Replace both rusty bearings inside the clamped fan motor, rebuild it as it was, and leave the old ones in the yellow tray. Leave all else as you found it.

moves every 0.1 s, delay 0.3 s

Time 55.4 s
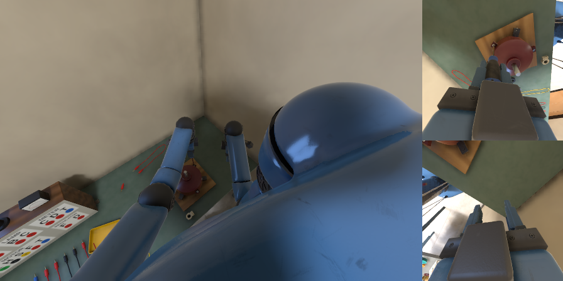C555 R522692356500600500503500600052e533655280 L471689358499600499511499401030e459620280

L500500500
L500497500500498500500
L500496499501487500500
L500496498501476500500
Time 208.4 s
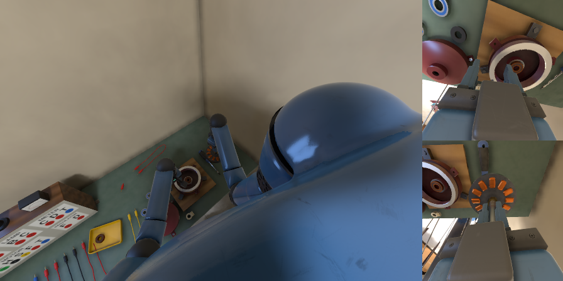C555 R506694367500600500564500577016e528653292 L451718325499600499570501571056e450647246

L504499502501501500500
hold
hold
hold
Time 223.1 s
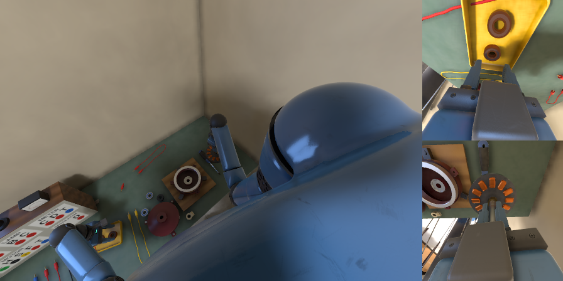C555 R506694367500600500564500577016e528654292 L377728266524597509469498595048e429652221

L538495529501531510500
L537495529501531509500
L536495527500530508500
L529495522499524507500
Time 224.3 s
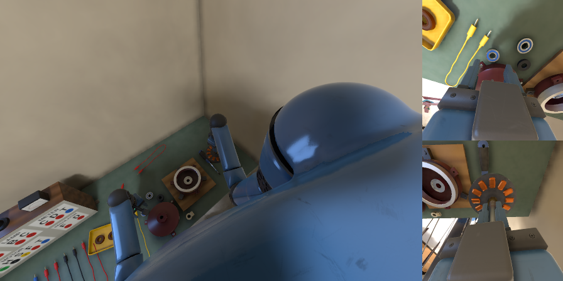C555 R506694367500600500564500577016e528654292 L408722291500600500554500584055e444654220

L500518499
L499527499
L499530499
L500526499
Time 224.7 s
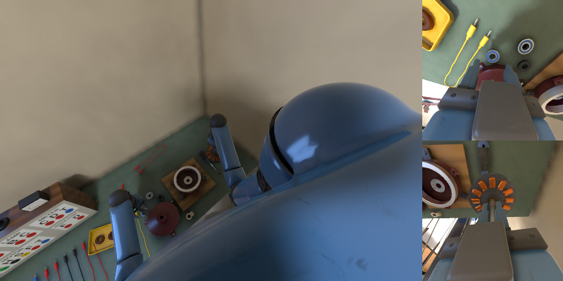C555 R506694367500600500564500577016e528654292 L408724291500600500554500584055e443654220

L500517499
L500508499
hold
L500500499
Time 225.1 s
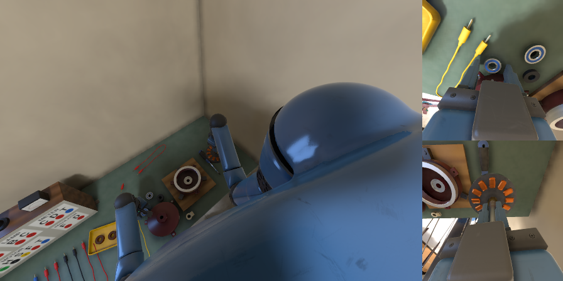C555 R506694367500600500564500577016e528654292 L408736291500600499554500584055e442654223

L500500499500500500474
hold
L500499499
hold
hold
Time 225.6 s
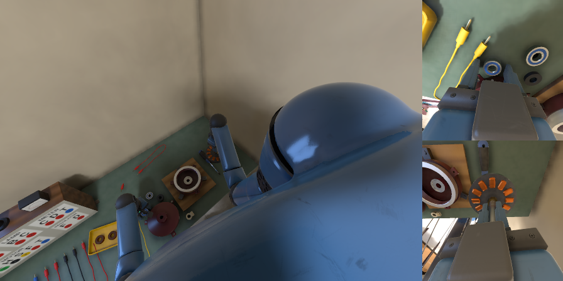C555 R506694367500600500564500577016e528654292 L407738291500600500554500584055e442653224

hold
hold
hold
hold
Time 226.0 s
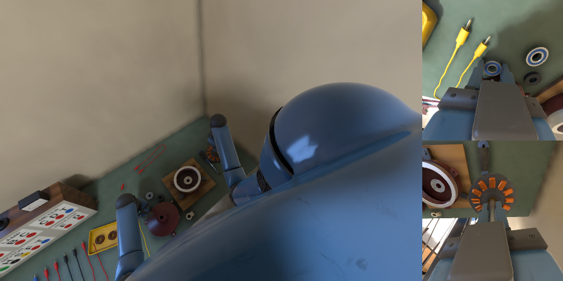C555 R506694367500600500564500577016e528654292 L407738291500600500554500584039e442653223

hold
L500499498
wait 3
L501485500
L503470501501501500500
L511462507501502500500
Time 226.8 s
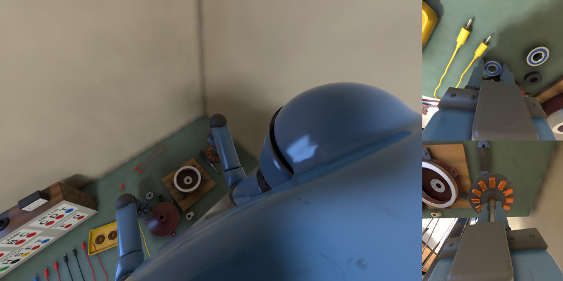C555 R506694367500600500564500577016e528654292 L407738291500600499554500584039e442654223

L522462514500503500500
L531469523499505500500
L538480529500507500500
L543489532500507500500
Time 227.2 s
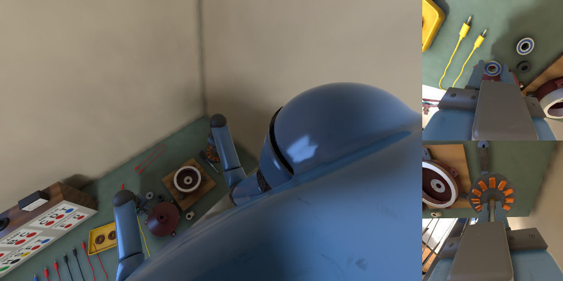C555 R506694367500600500564500577016e528654292 L411725293500600500556500583039e444654221

L545495534500507499500
L545498534500508499500
L546499534501508499500
L546498534501508499500
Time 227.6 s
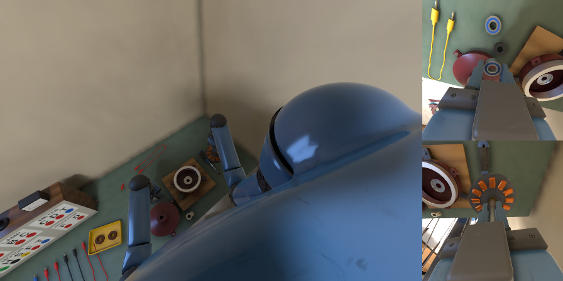C555 R506694367500600500564500577016e528654292 L428718306499600499564501577039e445653227

L546497533501507500500
L545498533501507500500
L542501531500507499500
L529509522500505499500
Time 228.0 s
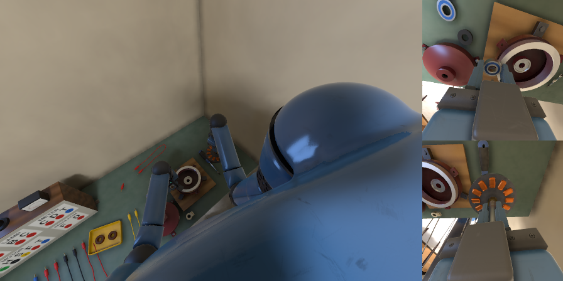C555 R506694367500600500564500577016e528654292 L448717322500600500572500569039e448649241

L515518511
L505520502501501500500
L500516499
L499508498
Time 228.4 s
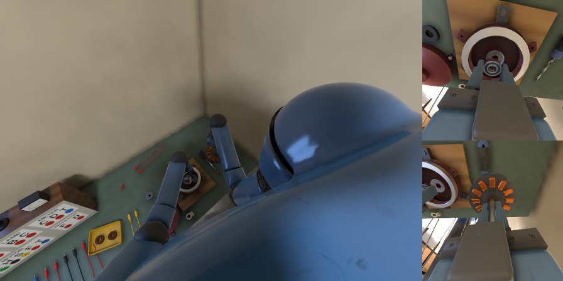C556 R505694367500600500564500577016e528654292 L463720334500600499578501563039e454641256

hold
L500499499
hold
L500500499
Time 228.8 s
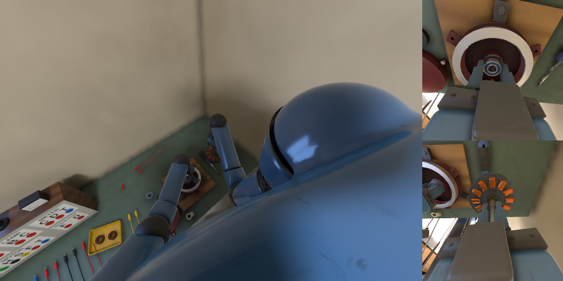C555 R506694367500600500564500577016e528654292 L464726334500600500578500562039e456639260

L500503499
L500505500
L500506499
L500506499
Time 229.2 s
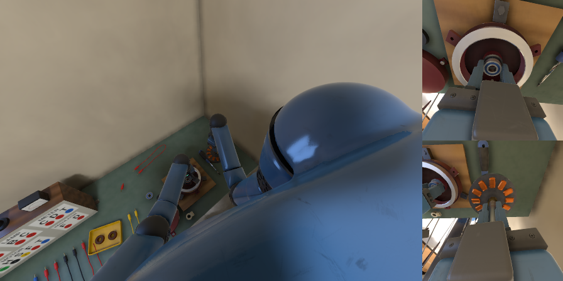C555 R506694367500600500564500577016e528654292 L464727334500600500578500562039e455639260

L500505499
L500505499
hold
hold
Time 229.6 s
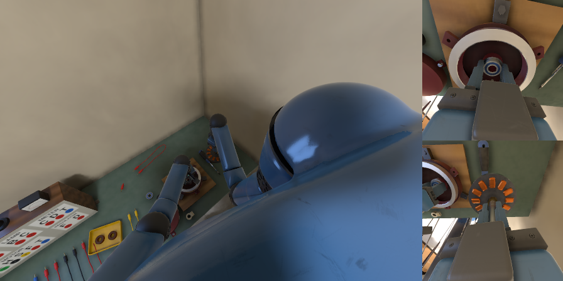C555 R506694367500600500564500577016e528654292 L464729335500600500578500562039e456637262

hold
L500502498
L500500498500500500517
L500499499
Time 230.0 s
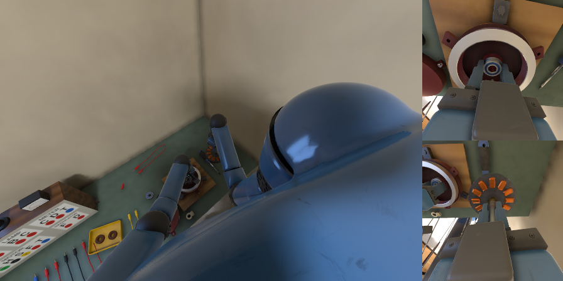C555 R506694367500600500564500577016e528654293 L464730336500600500578500562039e456637264

hold
hold
L500499498
hold
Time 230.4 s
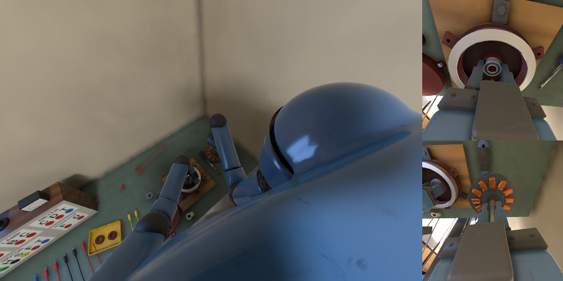C555 R506694367500600500564500577016e528653292 L464729335500600500578500562047e456637262

R499495498 L500497499
R493495493 L500485499
R486495487 L499472498
R477495480 L496466497
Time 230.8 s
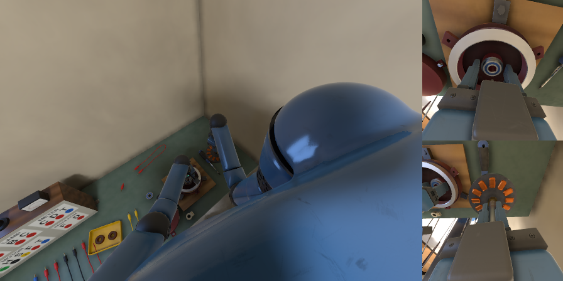C555 R506694367500600500564500577016e528654292 L464729335500600500578500562056e456637262

R469494475 L489468494
R465495472 L472483487
R465495472 L456498482
R465495472 L448506480
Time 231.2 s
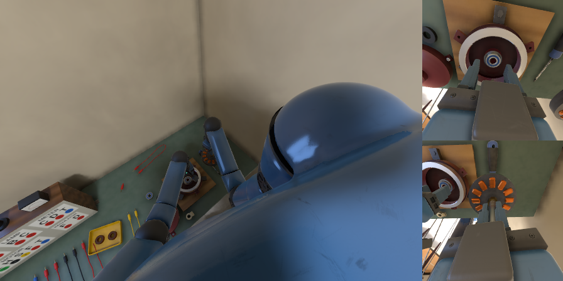C555 R498694361500600500564500577016e528654289 L463718334500600500579500562056e455641257

R465495472 L446507479
R465495472 L446507478
R466496472 L447507478
R469497475 L448507479
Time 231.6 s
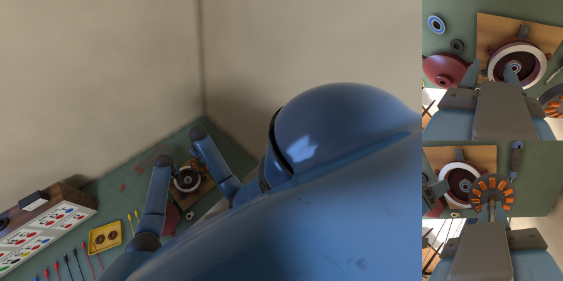C555 R483693349500600500564500577016e527654286 L444717327500600500578500562056e449646249

R473499479 L449506480
R481504486 L457506482
R490509492 L468505487
R497512496 L483502493
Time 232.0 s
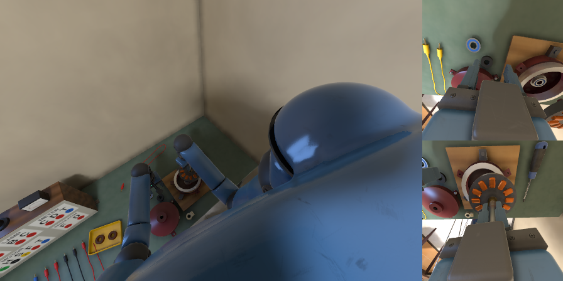C555 R469694338500600500564500577016e525654284 L420720318500600500578500562056e442648242

R500514498
R501514500
R501511500
R500504499
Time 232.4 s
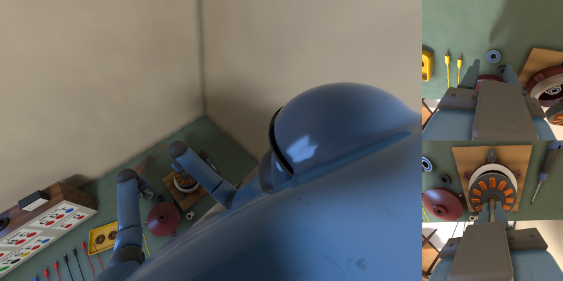C555 R465700334500600500564500577016e525654284 L409722313500600500578500562056e438649240

hold
hold
hold
R501498499 L501512499
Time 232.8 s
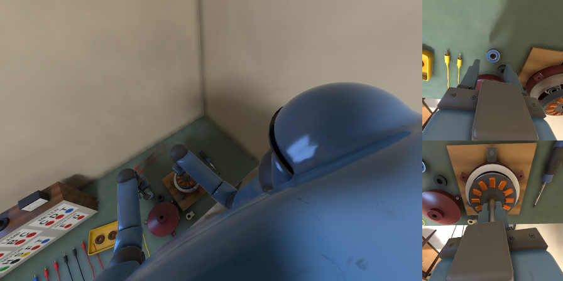C555 R464706334500600500564500577016e525654283 L409722313500600500578500562056e437649240

R501502499 L501525500
R501504499 L501531500
R500504500 L501530499
R500504500 L500523499
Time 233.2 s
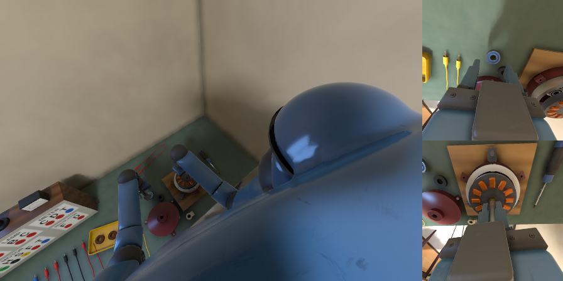C555 R464707334500600500564500577016e525654283 L409726313500600500578500562056e437649240

R500505499 L500513499
R500505499 L500505499
R501504498
R501500499 L501499499
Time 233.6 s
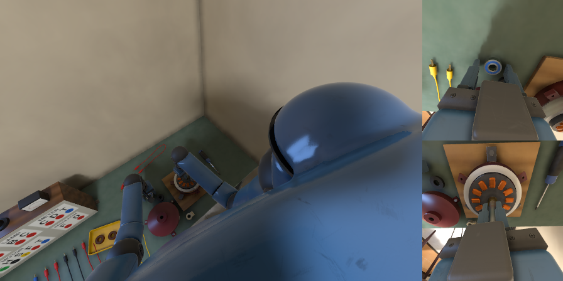C555 R464711335500600500564500577016e526655283 L409738313500600500578500562056e436646245

L501499499500500500474
hold
hold
hold
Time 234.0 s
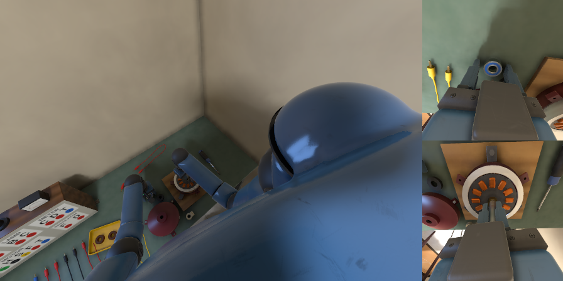C555 R464713335500600500564500577016e526655283 L409738314500600500578500562056e435646246

hold
hold
hold
hold
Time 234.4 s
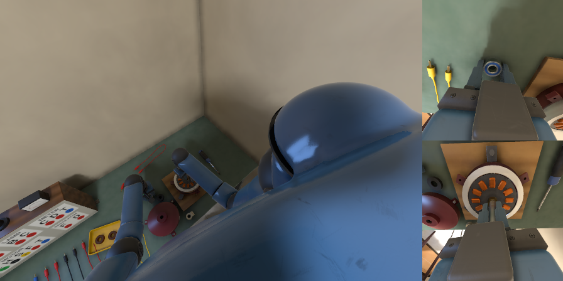C555 R464713335500600500564500577016e526655283 L409739313500600500578500562039e435646246

R500495499500500500500
hold
R500495500
hold
R500499500500500500528
hold
L500499500
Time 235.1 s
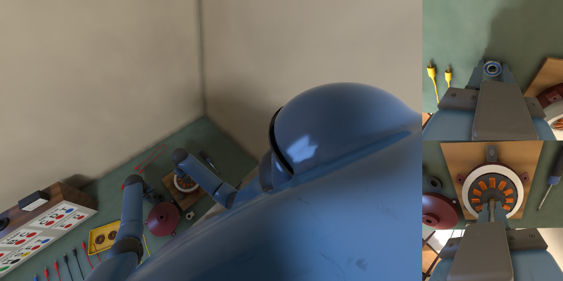C555 R464713334500600500564500577016e526655283 L409738313500600500578500562038e435646245

hold
hold
hold
hold
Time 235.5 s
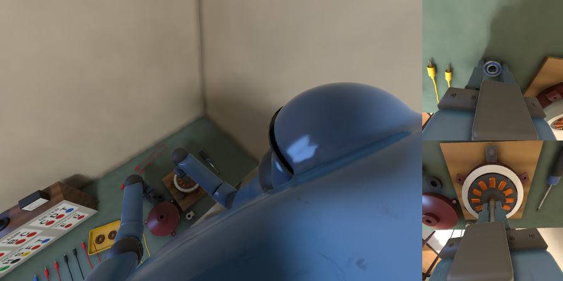C555 R464713335500600500564500577017e525655284 L409738314500600500578500562038e435646246

hold
R500495499 L500494499
R500483499 L500481499
R500470499 L505471501
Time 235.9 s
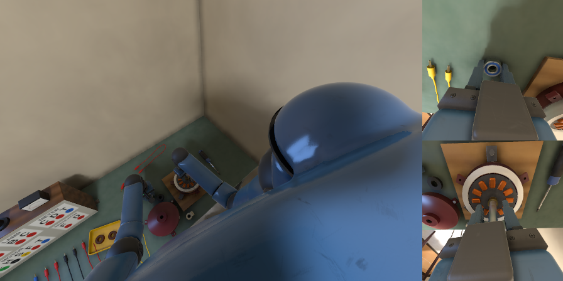C555 R464713335500600500564500577044e525655284 L409738314500600500578500562038e435646246

R500461499 L516466506
R505461503 L528465510
R516470510 L537466514
R529482518500500500508 L542468516
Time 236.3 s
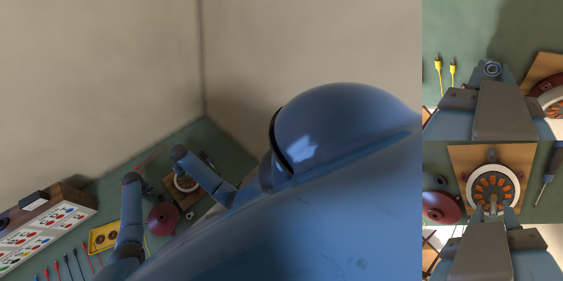C555 R464704335500600500564500577044e526655283 L411730314500600500578500562038e437648242

R541493526 L543468517
R547499530 L543468516
R549500530 L543468516
R549500530 L543468516
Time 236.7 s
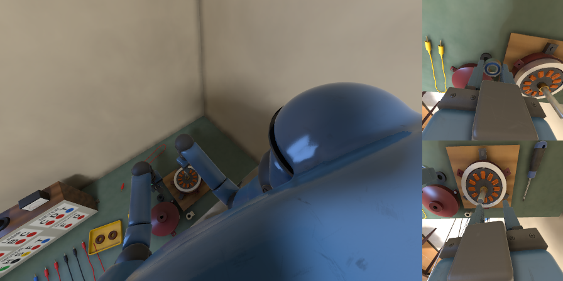C555 R473693340499600500564500577044e526655284 L427715320499600500578500562038e442649242

R549500531 L543467516
R546500530 L543471516
R538501524 L542480516
R527501517 L536491514
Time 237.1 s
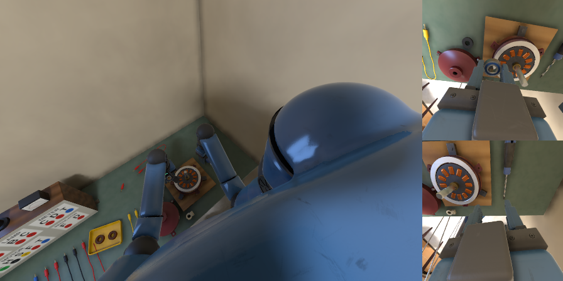C555 R494693354499600500564501577052e529655285 L446701328499600500578500562038e448647247

R513500508 L523503508
L510509503
R499499499 L502506500
hold
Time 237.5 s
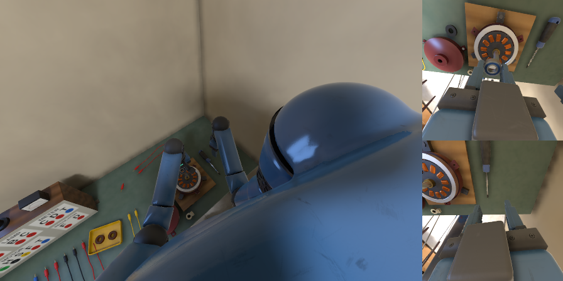C555 R508693363499600500564501577052e529654288 L462694334499600500578501562038e454643254

R500500500
L500500500
hold
hold
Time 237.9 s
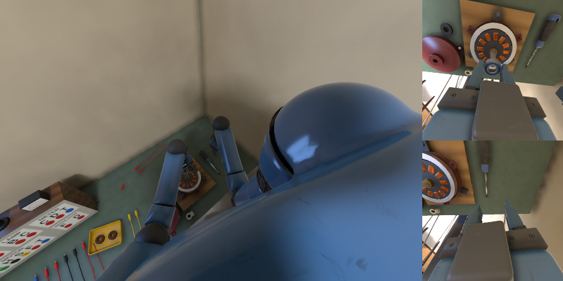C555 R509693363500600500564500577052e530654289 L464696335500600500578500562038e455642256

R500500501 L500500501
L500500501
R500500500
hold
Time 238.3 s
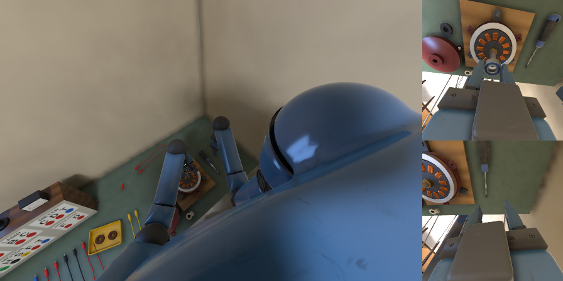C555 R509693363500600500564500577052e530654289 L464696334500600500578500562038e455642255

hold
L500503500
L500506500
L500507500
L500509500
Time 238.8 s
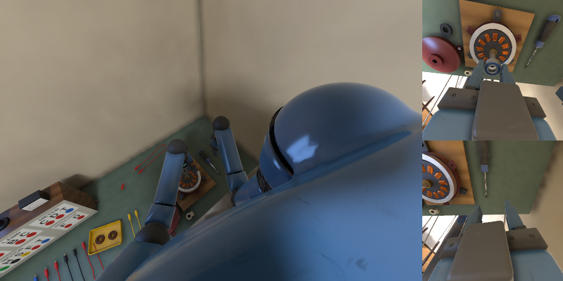C555 R509693363500600500564500577052e530654289 L464696335500600500578500562038e455642256

L500516499
L500522500
L500526500
L500526500
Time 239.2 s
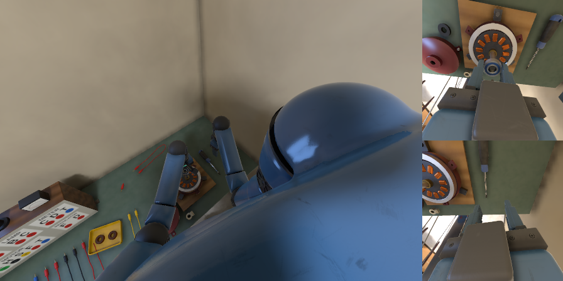C555 R509693363500600500564500577052e530654289 L464700335500600500578500562038e455642256

L500522500
L500518500
L500512500
L500508500
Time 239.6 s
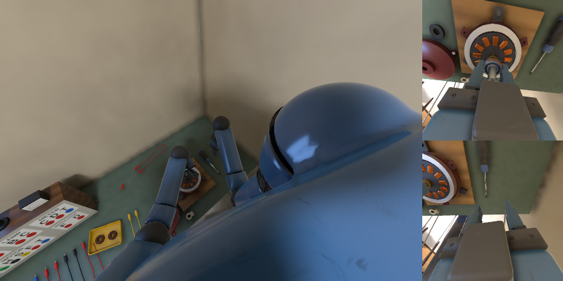C555 R509693363500600500564500577052e530654289 L464711335500600500578500562038e455642256

hold
hold
L500501500
L500501500500500500517
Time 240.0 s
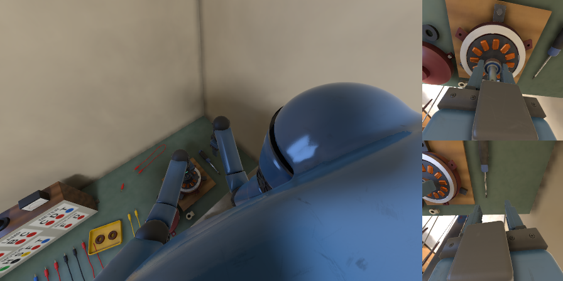C555 R509693363500600500564500577052e530654289 L464717335500600500578500562038e455641258

hold
hold
hold
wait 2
L500497499
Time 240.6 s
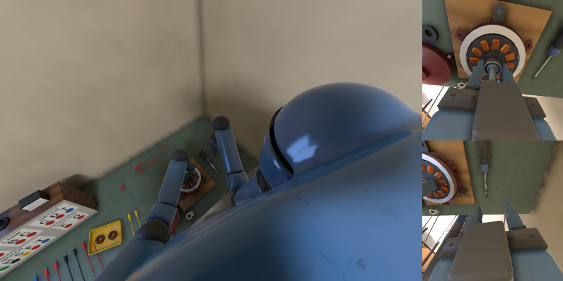C555 R509693364500600500564500577052e530654289 L464717335500600500578500562046e455641258

L500485499
L500473500
L500464500
L500462499
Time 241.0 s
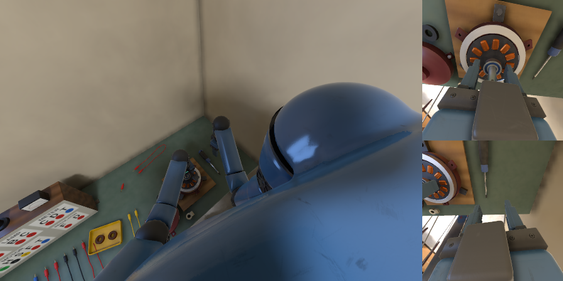C555 R509693363500600500564500577052e530654289 L464716335500600500578500562055e455641257

L499464498500502500500
L496469493500505500514
L488483479500514500500
L480499465499523500500
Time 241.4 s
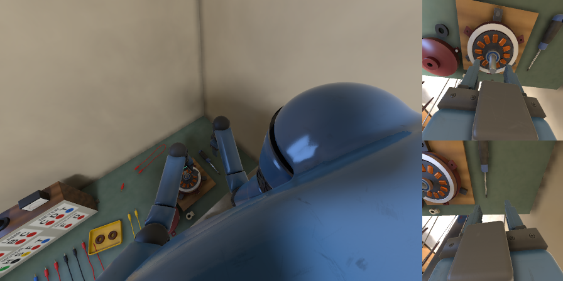C555 R509693363500600500564500577052e530654289 L464701335500600500579500562055e455642255

L476510458499527500500
L475516457500528500500
L476521458500528500500
L477524459500528500500
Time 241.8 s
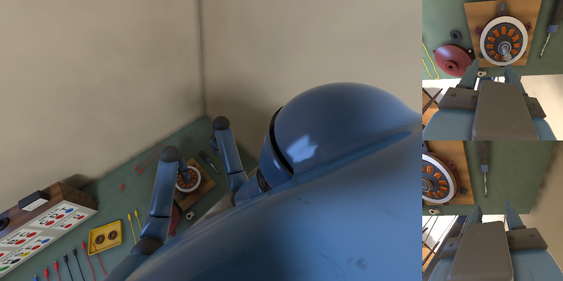C555 R509693363500600500564500577052e530654289 L458695324500600500592500540066e452647247

L477525459500528501500
L477525460500528501500
L477524460499527500500
L478523461499526500500
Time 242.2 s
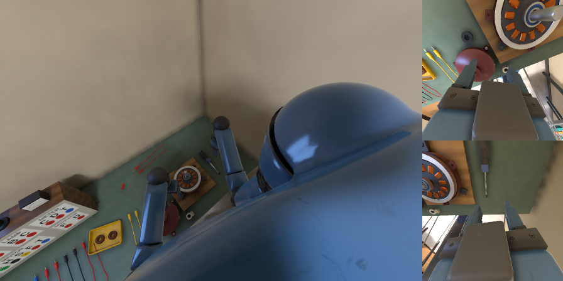C555 R509693364500600500564500577052e530654289 L448705306501600501600499498069e449653228

L482519468500522501500
L488514477500516501500
L494507489500508500500
L498502497
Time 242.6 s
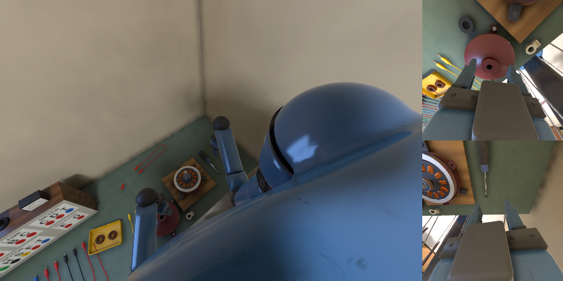C555 R509693364500600500564500577052e530654289 L438715288501600500591499459069e449655211

hold
hold
L500509500
L500518500
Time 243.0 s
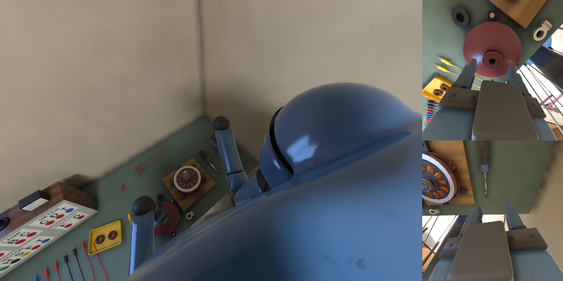C555 R509693363500600500564500577052e530654289 L435718284501600500587500450069e450655205

L500520500
L500518500
L500514500
L500509500
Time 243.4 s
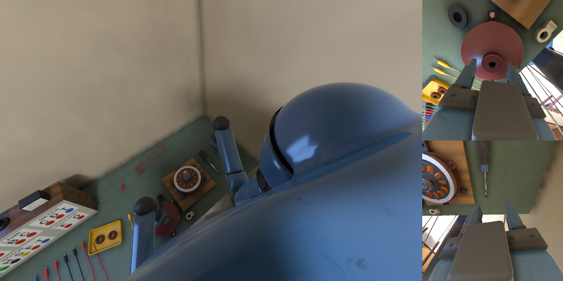C555 R509693364500600500564500577052e530654289 L435723284500600500587500450069e450655206

L500504500
hold
hold
L501500500500500500472
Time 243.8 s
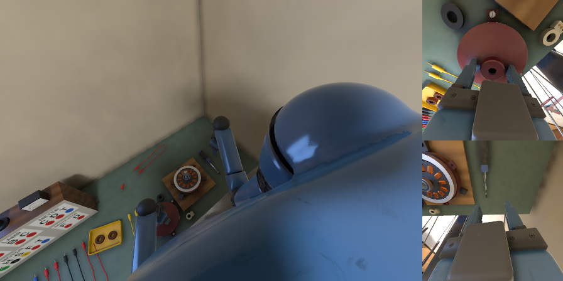C555 R509693363500600500564500577052e530654289 L435729284500600500587500450069e450655207

hold
hold
hold
L500500499
L500501499500500500500
